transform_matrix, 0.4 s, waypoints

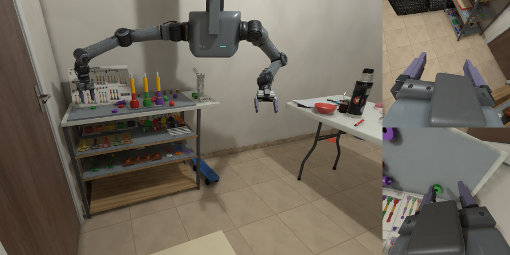R 259 -822 921, -5 -7 -100, 83 -56 0, 57. L 357 320 924, 78 0 -62, 0 -100 0, 94. Base. Camera 1534 30 1326, -91 -11 -41, -12 99 0
right matrix: 0.559 0.828 -0.052 0.259 0.825 -0.561 -0.071 -0.822 -0.088 -0.003 -0.996 0.921; gripper: 0.057
left matrix: 0.622 0.001 0.783 0.357 0.001 -1.000 0.000 0.320 0.783 0.000 -0.622 0.924; gripper: 0.094
base: 0.000 0.000 0.000

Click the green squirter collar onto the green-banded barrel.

right matrix: 0.533 0.846 0.002 0.196 0.846 -0.533 0.004 -0.839 0.004 0.000 -1.000 0.893
left matrix: 0.622 0.001 0.783 0.357 0.001 -1.000 0.001 0.320 0.783 0.000 -0.622 0.924
